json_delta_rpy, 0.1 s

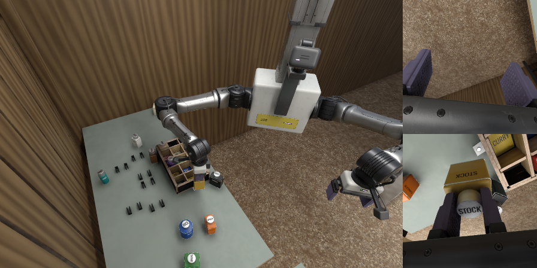R 463 -331 162, 0 0 -100, -94 -34 0, 30. L 552 192 334, 0 0 -100, 0 -100 0, 94. Camera 1001 -194 961, -70 -16 -70, -23 97 0

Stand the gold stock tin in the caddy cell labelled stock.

{"right": {"position": {"x": -9.0, "y": -21.7, "z": 1.2}, "rotation": {"roll": 0.0, "pitch": 0.0, "yaw": 3.4}, "grip": 0.00}}
